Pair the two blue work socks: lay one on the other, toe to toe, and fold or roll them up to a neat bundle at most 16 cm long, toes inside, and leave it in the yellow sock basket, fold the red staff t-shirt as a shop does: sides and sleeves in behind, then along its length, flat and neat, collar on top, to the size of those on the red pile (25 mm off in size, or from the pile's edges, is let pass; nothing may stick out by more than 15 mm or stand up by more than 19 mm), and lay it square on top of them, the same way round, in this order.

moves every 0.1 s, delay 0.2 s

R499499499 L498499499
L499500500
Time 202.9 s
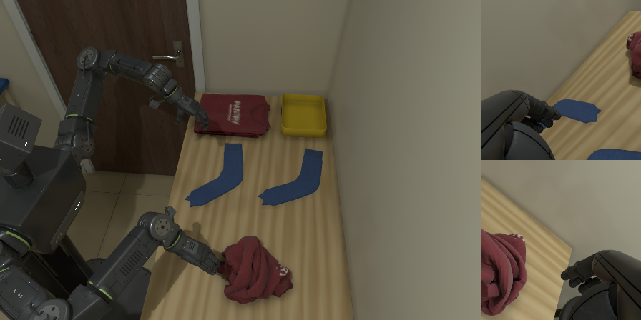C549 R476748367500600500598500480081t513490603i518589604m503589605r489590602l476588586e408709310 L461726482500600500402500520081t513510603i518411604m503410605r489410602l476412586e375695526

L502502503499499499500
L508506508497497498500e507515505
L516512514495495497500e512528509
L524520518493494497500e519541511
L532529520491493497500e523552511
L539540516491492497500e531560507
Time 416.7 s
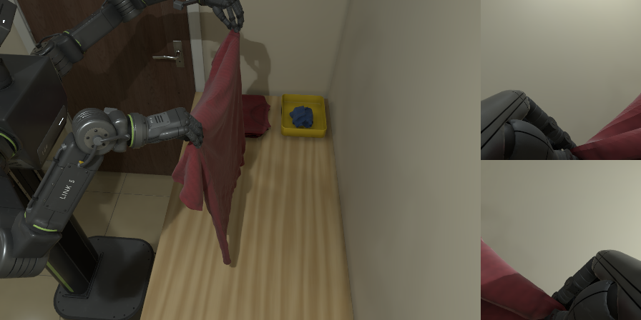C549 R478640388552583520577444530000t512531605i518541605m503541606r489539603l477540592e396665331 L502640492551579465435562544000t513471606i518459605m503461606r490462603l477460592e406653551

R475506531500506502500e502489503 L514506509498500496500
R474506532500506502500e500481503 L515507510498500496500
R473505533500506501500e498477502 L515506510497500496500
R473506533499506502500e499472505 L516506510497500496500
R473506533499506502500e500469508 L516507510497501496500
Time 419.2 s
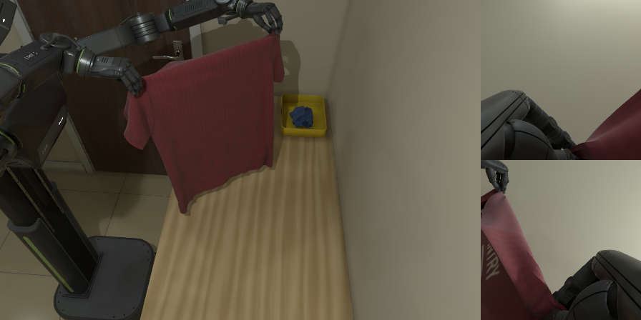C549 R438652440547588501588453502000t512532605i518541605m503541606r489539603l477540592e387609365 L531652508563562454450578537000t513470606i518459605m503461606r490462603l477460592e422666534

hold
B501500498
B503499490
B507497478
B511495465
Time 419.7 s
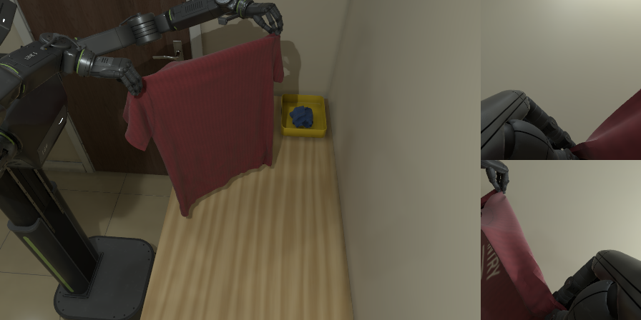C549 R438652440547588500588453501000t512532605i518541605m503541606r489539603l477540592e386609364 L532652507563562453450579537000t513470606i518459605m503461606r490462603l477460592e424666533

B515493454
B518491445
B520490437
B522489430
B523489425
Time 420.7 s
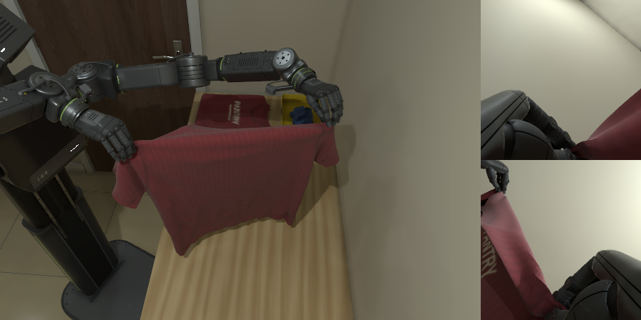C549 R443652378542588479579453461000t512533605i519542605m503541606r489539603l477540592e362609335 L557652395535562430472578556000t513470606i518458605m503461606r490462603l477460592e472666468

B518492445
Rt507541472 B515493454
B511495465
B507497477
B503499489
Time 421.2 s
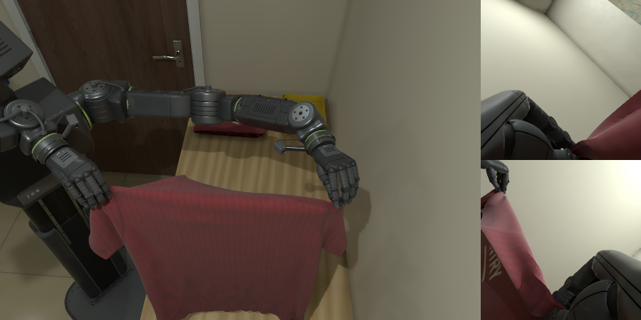C549 R435652351537588471569453445000t512533605i519542605m503541606r489539603l477540592e349609326 L551652345520562424484578560000t513470606i518458605m503461606r490462603l477460592e482666436

hold
hold
hold
hold
hold
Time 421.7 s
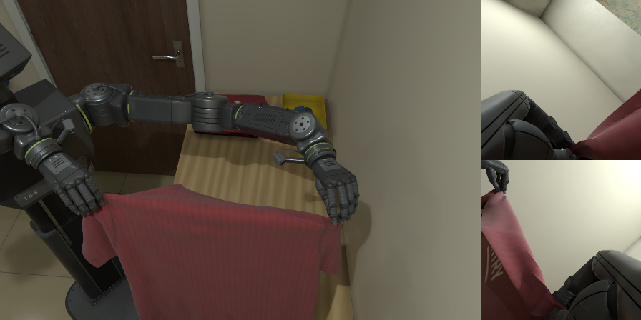C549 R435652351537588470569453445000t512533605i519542605m503541606r489539603l477540592e347609326 L550652344519562424485579560000t513470606i518458605m503461606r490462603l477460592e483666433

hold
hold
hold
R498499501
hold
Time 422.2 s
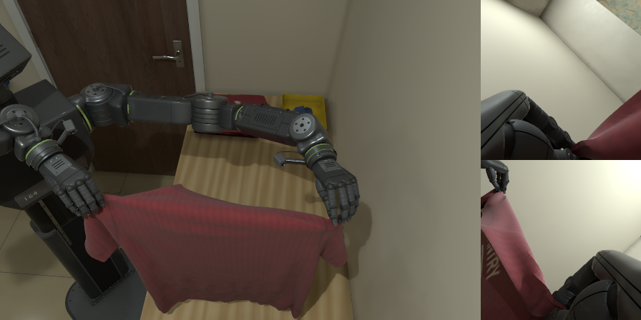C549 R435652350537588471569453445000t512533605i519542605m503541606r489539603l477540592e347609326 L550652343519562424485578560000t513470606i518458605m503461606r490462603l477460592e483666432

hold
L497499499
hold
hold
hold
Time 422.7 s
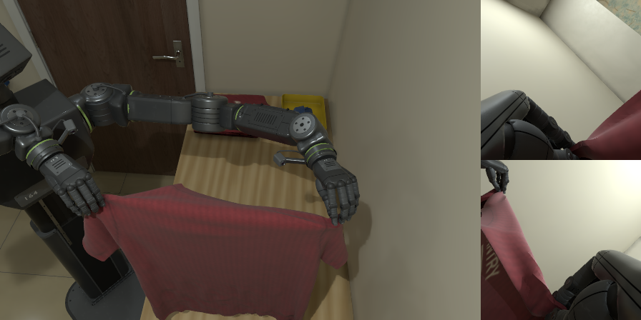C549 R435652350537588471569453445000t512533605i519542605m503541606r489539603l477540592e348609325 L550652343519562424485578560000t513470606i518458605m503461606r490462603l477460592e483666432

R497499501
hold
hold
hold
hold
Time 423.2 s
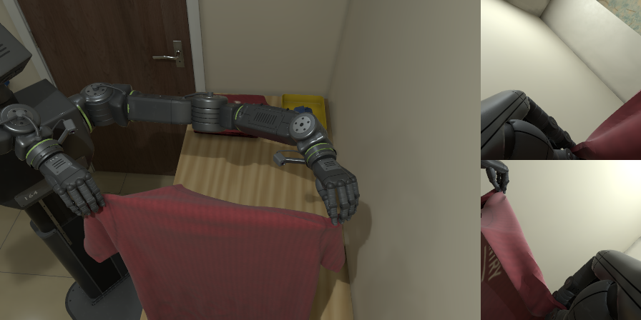C549 R435652351537588471569453445000t512533605i519542605m503541606r489539603l477540592e347609325 L550652343519562424485578560000t513470606i518458605m503461606r490462603l477460592e483666432

hold
hold
hold
hold
hold
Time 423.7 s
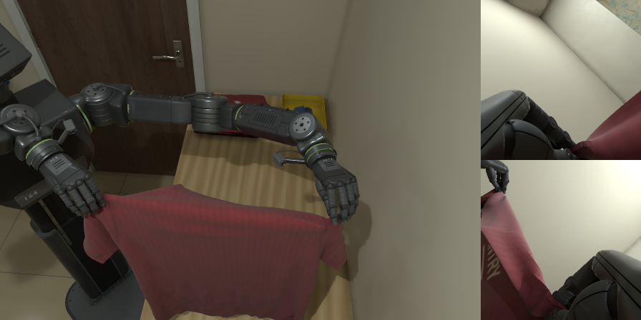C549 R435652351537588471569453445000t512533605i519542605m503541606r489539603l477540592e347609325 L550652343519562424485578560000t513470606i518458605m503461606r490462603l477460592e483666432

hold
hold
hold
hold
hold
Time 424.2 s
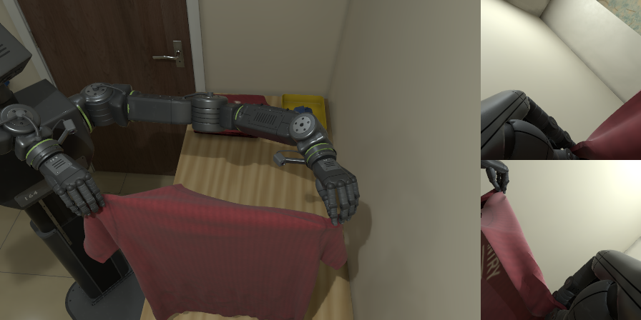C549 R435652350537588471569453445000t512533605i519542605m503541606r489539603l477540592e347609325 L550652343519562424485578560000t513470606i518458605m503461606r490462603l477460592e483666432

hold
hold
hold
hold
hold
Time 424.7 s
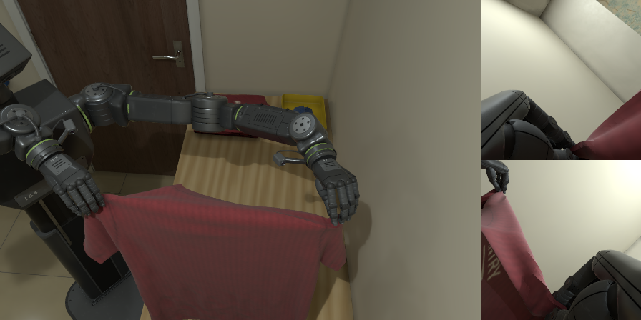C549 R435652350537588471569453445000t512533605i519542605m503541606r489539603l477540592e347609325 L550652343519562424485578560000t513470606i518458605m503461606r490462603l477460592e483666432

hold
hold
hold
hold
hold
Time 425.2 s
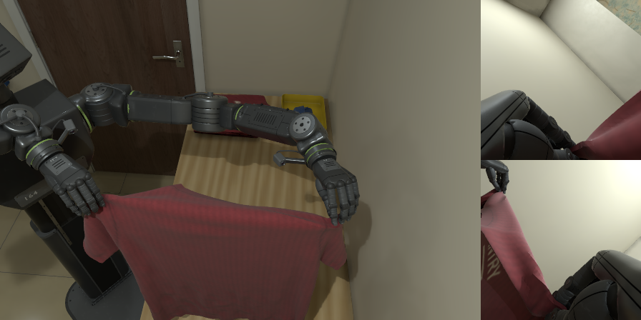C549 R435652350537588471569453445000t512533605i519542605m503541606r489539603l477540592e347609325 L550652343519562424485578560000t513470606i518458605m503461606r490462603l477460592e483666432

hold
hold
hold
hold
hold
hold
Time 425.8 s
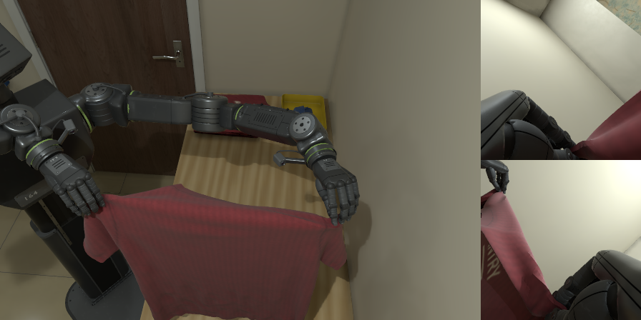C549 R435652350537588471569453445000t512533605i519542605m503541606r489539603l477540592e347609325 L550652343519562424485578560000t513470606i518458605m503461606r490462603l477460592e483666432

R497505502e500497505 L497505502
R497512504501500501500e500493510 L498512503501500500500
R498519506501499501500e501490515 L499519505
R498523508501499502500e504490516 L500523507502500500500
R498525509501499502500e508493514 L499525508
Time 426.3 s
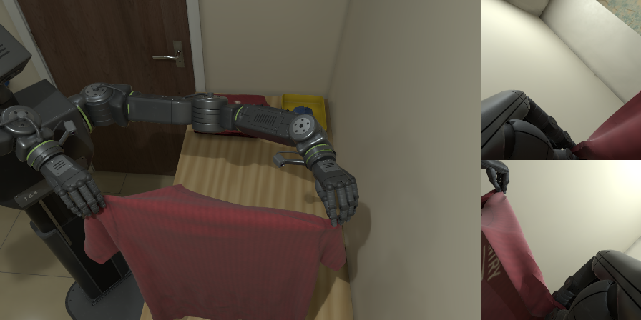C549 R435654351536589471569453444000t512533605i519542605m503541606r489539603l477540592e347607328 L550654344519562424485578560000t513470606i518458605m503461606r490462603l477460592e483668434

R498526510501499502500e510494515 L499526509502500500500
R497526514502499502500e512493519 L500525513502500500500
R497525517502499503500e515494519 L500523517502500500500
R498524522502498503500e520496517 L500522522503500500500
R498523526503498503500 L500523525503500501500
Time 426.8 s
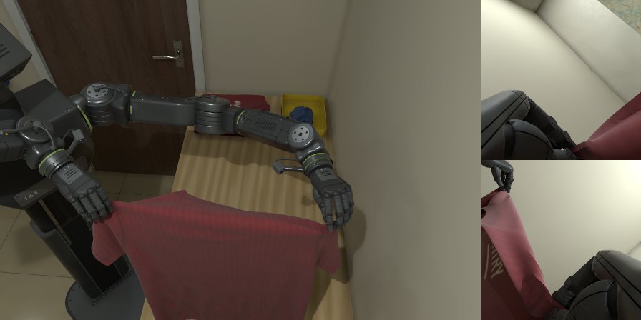C549 R435665356535590473571456445000t512533605i519542606m503541606r489539603l477540592e351604336 L551665347519564426484577562000t513470606i518458605m503461606r490462603l477460592e484674440

R499523524503498503500 L500524524503500501500
R498524520503498503500 L500524520503500501500
R498526513503498503500 L499525513504500500500
R498528507502498503500 L499527507504500500500
R498530503502498503500e520509501 L498528504504500501500
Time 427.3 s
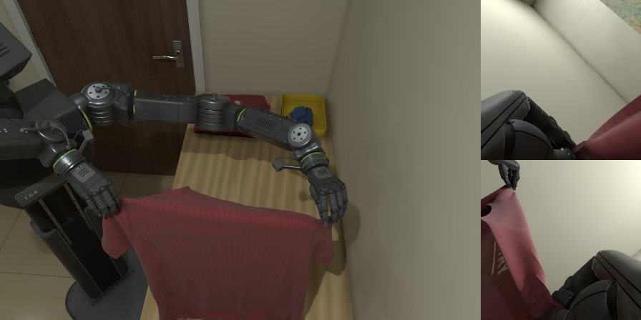C549 R436676365531592477574461445000t512533605i519542606m503541606r489539603l477540592e361604341 L552676357518567428483574565000t513470606i518458605m503461606r490462603l477460592e484679448

R498530502502498503500e520510500 L498530503504500501500
R497530503502498503500e520510500 L498529503504500501500
R497529503502498503500e520511499 L498528502504500501500
R497526502502498503500e519511499 L498525502504500501500
R498522501 L498521501
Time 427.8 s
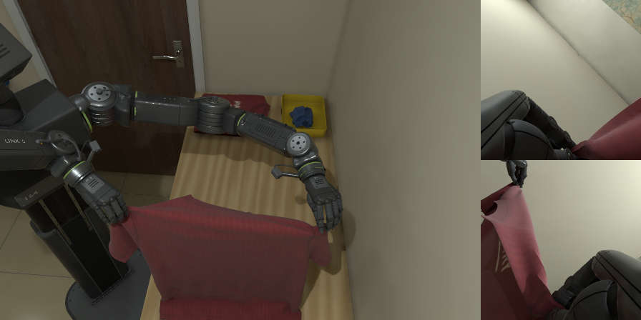C549 R436688367528594481577466446000t512533605i519542606m503541606r489539603l477540592e369608341 L552688359517572432482570569000t513470606i518458605m503461606r490462603l477460592e483684449

R497514500 L498513500502500500500
R497507500 L498507500
hold
hold
hold
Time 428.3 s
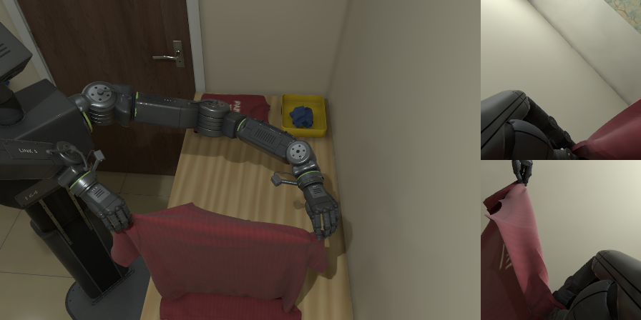C549 R436695367526595482578469447000t512533604i519542606m503541606r489539603l477540592e373610341 L552696359516574435482567572000t513470606i518458605m503461606r490462603l477460592e483685448

hold
hold
hold
B495505500
B487516500
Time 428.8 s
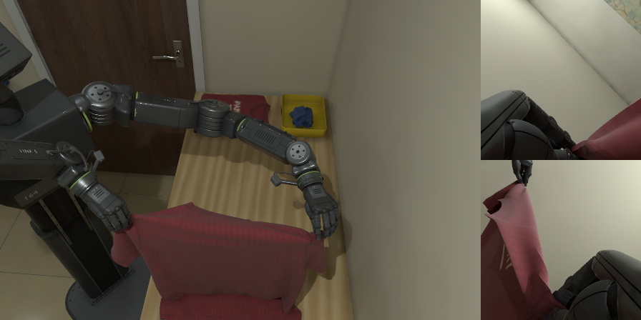C549 R436695367526595482579469447000t512533604i519542606m503541606r489539603l477540592e373610341 L552696359516574435482567572000t513470606i518458605m503461606r490462603l477460592e483685448

B478527499
B470536499
B465542500
B463545500
B465543499
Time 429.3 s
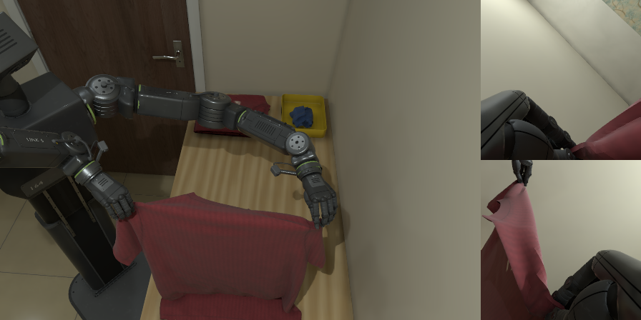C549 R436696383526595483578469446000t512533604i519542606m503541606r489539603l477540592e375610361 L552696374516574435482567572000t513470606i518458605m503461606r490462603l477460592e484685469

B469537499
B476529499
B485519500
hold
hold
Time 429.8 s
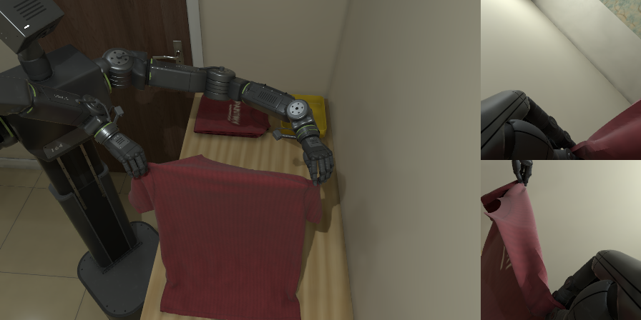C549 R439695410526595482578469446000t512533604i519542606m503541606r489539603l477540592e376611383 L555696401516574434482568572000t513470606i518458605m503461606r490462603l477460592e486685490

hold
hold
hold
hold
hold
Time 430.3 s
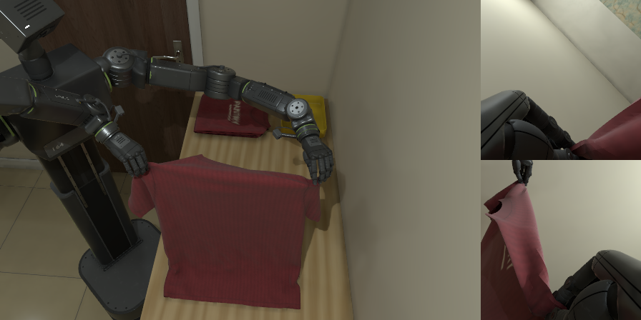C549 R439696409526595483578469446000t512533604i519542606m503541606r489539603l477540592e376610384 L555696400516574435482567572000t513470606i518458605m503461606r490462603l477460592e486685491

hold
hold
hold
hold
hold
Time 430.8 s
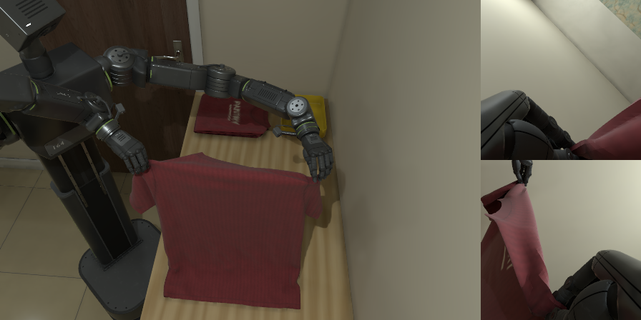C549 R439696410526595482578469446000t512533604i519542606m503541606r489539603l477540592e376610384 L555696402516574435482567572000t513470606i518458605m503461606r490462603l477460592e486685491

L498498502
R498499501
hold
hold
hold
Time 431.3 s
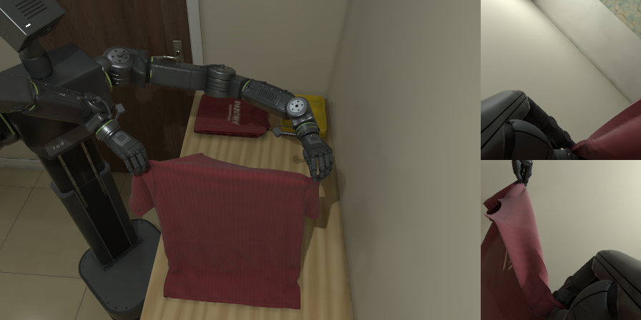C549 R439695410526595482578469446000t512533604i519542606m503541606r489539603l477540592e376610384 L555696402516574435482567572000t513470606i518458605m503461606r490462603l477460592e486685491

hold
hold
hold
L498499500
hold
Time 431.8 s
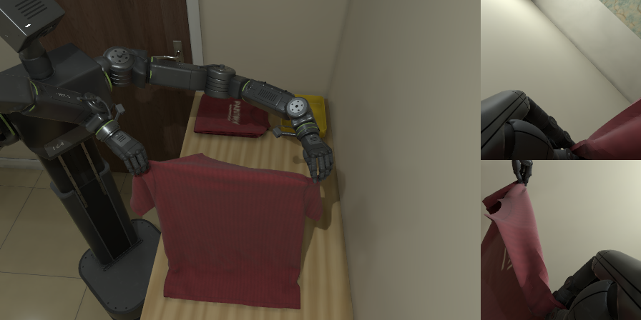C549 R439695410526595482578469446000t512533604i519542606m503541606r489539603l477540592e376610384 L555696402516574435482567572000t513470606i518458605m503461606r490462603l477460592e486685491

hold
hold
hold
hold
hold
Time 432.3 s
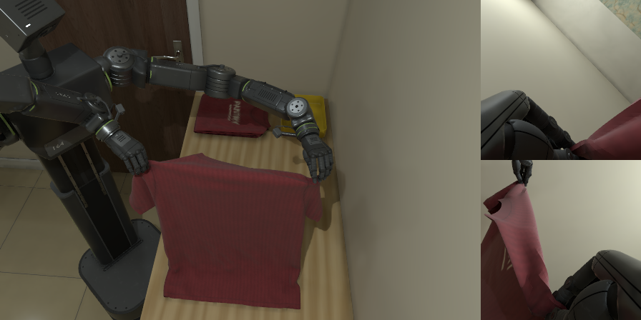C549 R439695410526595482578469446000t512533604i519542606m503541606r489539603l477540592e376610384 L555696401516574435482567572000t513470606i518458605m503461606r490462603l477460592e486686491

hold
hold
hold
hold
hold
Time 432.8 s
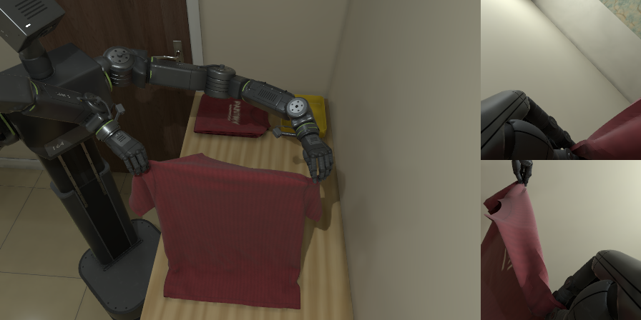C549 R439695410526595482578469446000t512533604i519542606m503541606r489539603l477540592e376610384 L555696401516574435482567572000t513470606i518458605m503461606r490462603l477460592e486686491

hold
hold
hold
hold
hold
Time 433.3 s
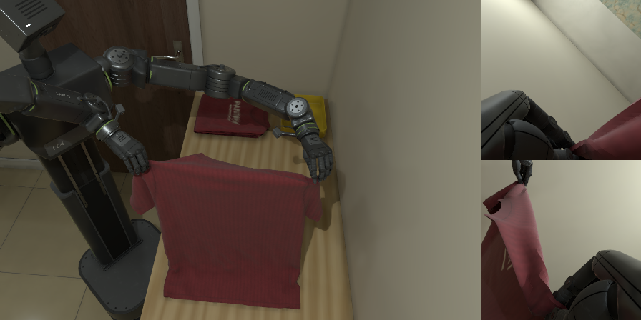C549 R439695410526595482578469446000t512533604i519542606m503541606r489539603l477540592e376610384 L555696401516574435482567572000t513470606i518458605m503461606r490462603l477460592e486686491

R497500500
R497504500e501505499 L498503500e500504497
R497511500e501512499 L498509500e500511497
R498519500e501520499 L498518500e500519497
R498526500e502526500 L498525500e500525496
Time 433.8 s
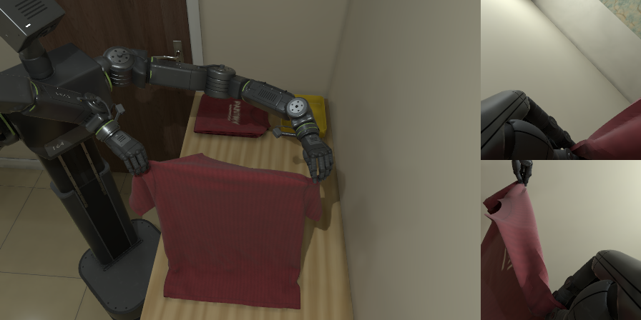C549 R439696410526595482578469446000t512533604i519542606m503541606r489539603l477540592e377612384 L555697401516574435482567572000t513470606i518458605m503461606r490462603l477460592e486687491

R498531500e504530500 L498530500e500529496
R498531500e504530500 L498530500e500530496
R497529500e502529499 L498528501e500528496
R497526500e501528499 L498526501e500527496
R497525500e501527499 L498525500e500526496
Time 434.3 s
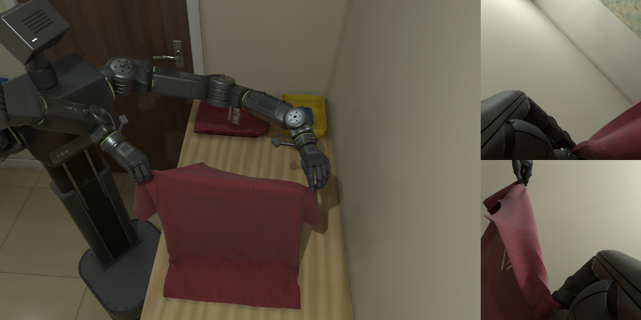C549 R439709410526595482578469446000t512533604i519542606m503541606r489539603l477540592e378623384 L555710401516574435482567572000t513470606i518458605m503461606r490462603l477460592e486698491

R497525500e501526499 L498524500e500526496
R498525500e501526499 L498524500e500525496
R498524500e500526499 L498523500e500525497
R498524500e499526499 L498523500e500525497
R497524501e499526499 L498524500e500525497
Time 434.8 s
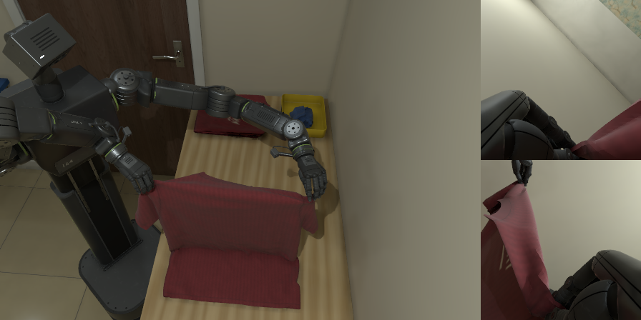C549 R439719410526595482578469446000t512533604i519542606m503541606r489539603l477540592e378634384 L555720402516574435482567572000t513470606i518458605m503461606r490462603l477460592e486709491

R497524501e499526499 L498523500e500525497
R497521500e497525499 L498520500e501524497
R498515500e495519499 L498514500e501518497
hold
hold
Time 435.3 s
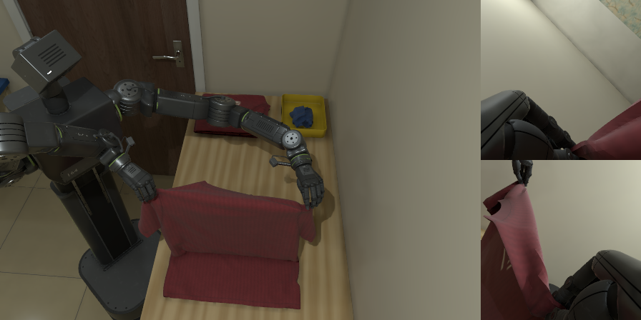C549 R439729410526595482578469446000t512533604i519542606m503541606r489539603l477540592e377645384 L555730401516574435482567572000t513470606i518458605m503461606r490462603l477460592e486720491

hold
hold
hold
hold
hold
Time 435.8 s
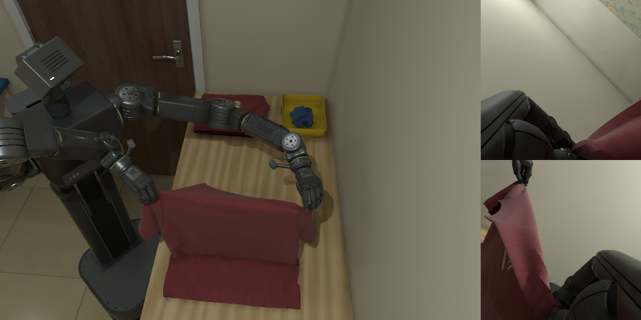C549 R439730410526595482578469446000t512533604i519542606m503541606r489539603l477540592e376645384 L554731401516574435482567572000t513470606i518458605m503461606r490462603l477460592e486720491

B495506500
B486516499
B477527499
B470536499
L500498508 B465542499
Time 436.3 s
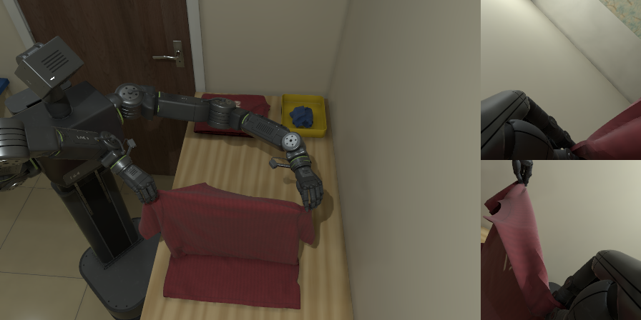C549 R439731414526595483578469446000t512533604i519542606m503541606r489539603l477540592e377645393 L554731405516574435482567572000t513470606i518458605m503461606r490462603l477460592e487720500

B463543499
B466540499
L498499496 B472534499
B480524499
B490512500
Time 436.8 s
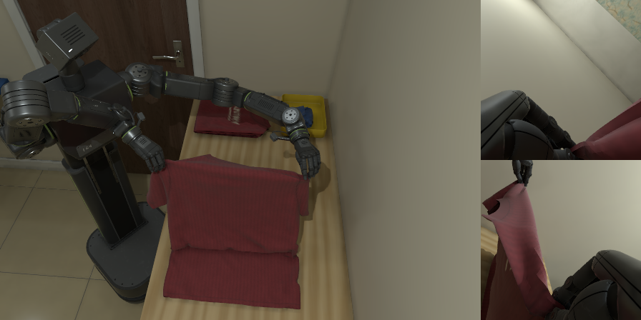C549 R441730445526595482578468446000t512533604i519542606m503541606r489539603l477540592e378645420 L557731436516574434482568572000t513470606i518458605m503461606r490462603l477460592e489720527

hold
hold
hold
hold
hold
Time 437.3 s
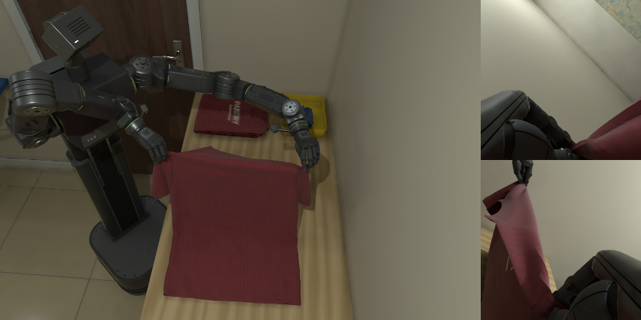C549 R441731449526595483578469446000t512533604i519542606m503541606r489539603l477540592e379646424 L557731439516574435483567572000t513470606i518458605m503461606r490462603l477460592e489720530

hold
hold
hold
hold
hold
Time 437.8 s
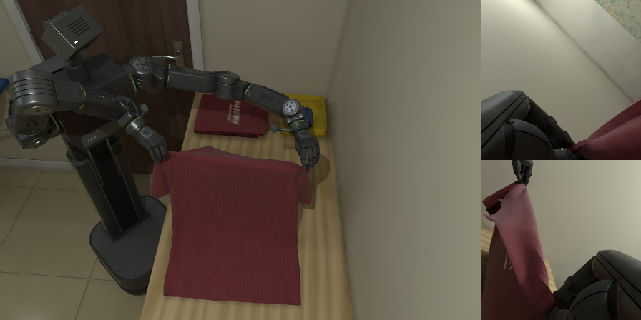C549 R441731450526595482578469446000t512533604i519542606m503541606r489539603l477540592e379645425 L557731441516574435482567572000t513470606i518458605m503461606r490462603l477460592e489720531

hold
hold
L498499500
hold
R498501499 L498500500
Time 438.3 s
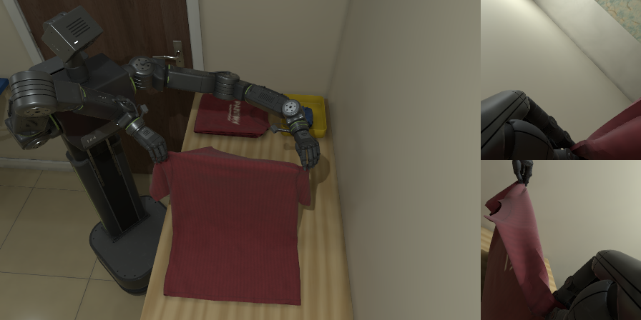C549 R441731450526595482578469446000t512533604i519542606m503541606r489539603l477540592e379645425 L557731441516574435482567572000t513470606i518458605m503461606r490462603l477460592e489720531

R498506500e501507499 L498505500e500506498
R498513500e501515500 L498512501e500514498
R498521500e501522500 L498520501e500521497
R498527500e503527500 L499526501e500526497
R498530500e504529499 L498529500e500529497
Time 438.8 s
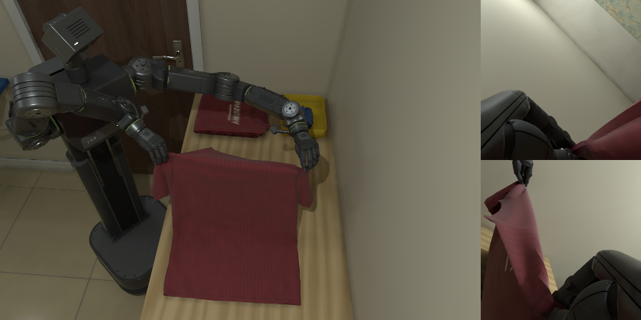C549 R441733450526595482578469446000t512533604i519542606m503541606r489539603l477540592e379649425 L557734440516574435482567572000t513470606i518458605m503461606r490462603l477460592e489724531

R498530500e504530499 L498530500e500529497
R498528500e502529499 L498528500e500528497
R498527500e501528499 L498526501e500527497
R498526500e501527500 L498525501e500527497
R498525500e500526499 L498524500e500526497
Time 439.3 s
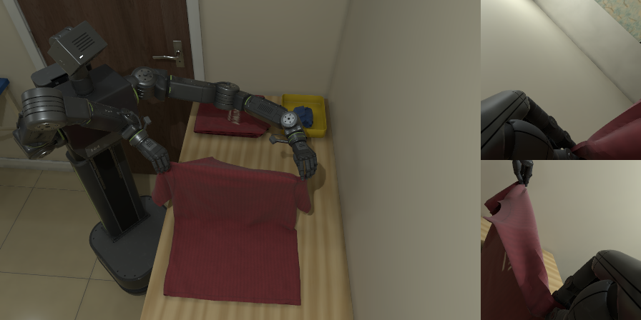C549 R441746450526595482578469446000t512533604i519542606m503541606r489539603l477540592e380661425 L557746440516574435483567572000t513470606i518458605m503461606r490462603l477460592e489736531

R498525500e500526499 L498524500e500526497
R498525500e500526499 L499524500e500525497
R498524500e500526499 L499524500e500525497
R498525500e500526499 L498524500e500525497
R498524500e500526499 L498524500e500526497
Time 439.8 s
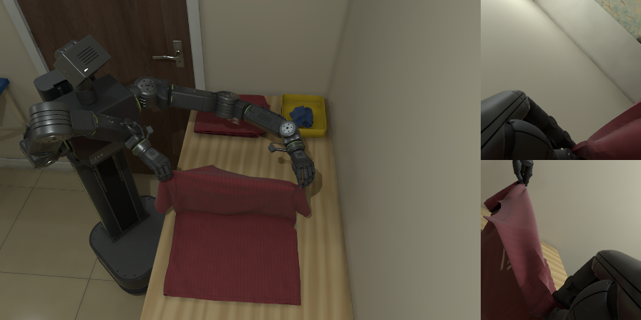C549 R441757450526595482578469446000t512533604i519542606m503541606r489539603l477540592e380672425 L557757440516574435483567572000t513470606i518458605m503461606r490462603l477460592e489747530

R498524500e500526499 L498524500e500525497
R498523500e499525499 L499523500e500525497
R498521500e497524499 L499520500e501523498
R498515500e495519499 L498514500e501519498
L498507501
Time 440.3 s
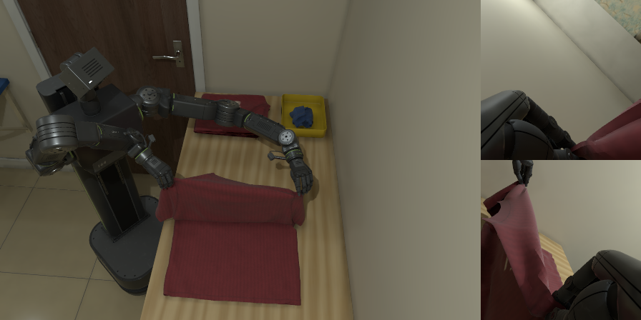C549 R441768450526595482578469446000t512533604i519542606m503541606r489539603l477540592e380683425 L557768440516574435483567572000t513470606i518458605m503461606r490462603l477460592e489758530

hold
hold
hold
hold
hold
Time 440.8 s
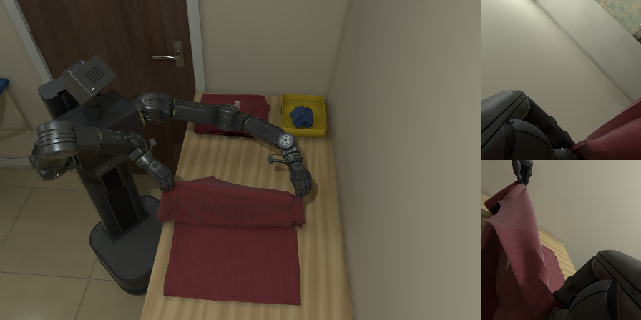C549 R441770450526595482578469446000t512533604i519542606m503541606r489539603l477540592e379685424 L557771441516574435482567572000t513470606i518458605m503461606r490462603l477460592e489760531

hold
hold
hold
hold
hold
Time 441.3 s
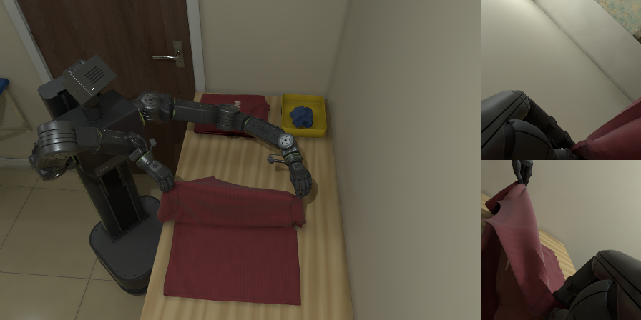C549 R441770450526595482578469446000t512533604i519542606m503541606r489539603l477540592e379685425 L557771441516574435483567572000t513470606i518458605m503461606r490462603l477460592e489760531

B499501500
B493508500
B484519501
L499498504 B475530501
B469538502
